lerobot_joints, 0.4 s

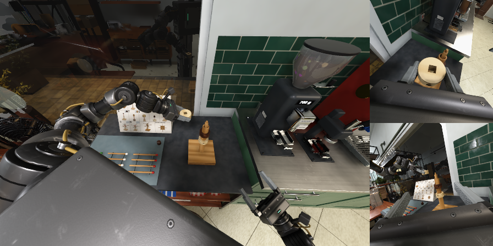R joints 22 55 -89 117 36 25 -144, 373 -130 1092, 48 84 24, 87 -50 0, 110. L joints 34 58 -28 125 -56 -15 -98, 519 245 1162, 55 -60 -57, -73 -68 1, 59. Torso joints 917. Base. Camera 120 37 1610, 58 31 -75, 47 -88 0
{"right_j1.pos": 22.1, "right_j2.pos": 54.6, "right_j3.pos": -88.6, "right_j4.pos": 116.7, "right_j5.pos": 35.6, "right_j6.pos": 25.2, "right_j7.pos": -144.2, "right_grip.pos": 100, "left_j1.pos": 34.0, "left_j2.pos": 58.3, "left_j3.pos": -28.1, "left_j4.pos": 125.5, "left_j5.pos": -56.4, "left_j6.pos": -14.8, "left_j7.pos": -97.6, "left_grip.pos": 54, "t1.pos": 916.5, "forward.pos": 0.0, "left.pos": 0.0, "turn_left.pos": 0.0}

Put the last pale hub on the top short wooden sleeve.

{"right_j1.pos": 22.1, "right_j2.pos": 54.6, "right_j3.pos": -88.7, "right_j4.pos": 116.8, "right_j5.pos": 35.5, "right_j6.pos": 25.2, "right_j7.pos": -144.3, "right_grip.pos": 100, "left_j1.pos": 48.2, "left_j2.pos": 45.5, "left_j3.pos": -35.3, "left_j4.pos": 117.7, "left_j5.pos": -65.8, "left_j6.pos": -10.6, "left_j7.pos": -100.2, "left_grip.pos": 45, "t1.pos": 916.5, "forward.pos": 0.0, "left.pos": 0.2, "turn_left.pos": 0.0}
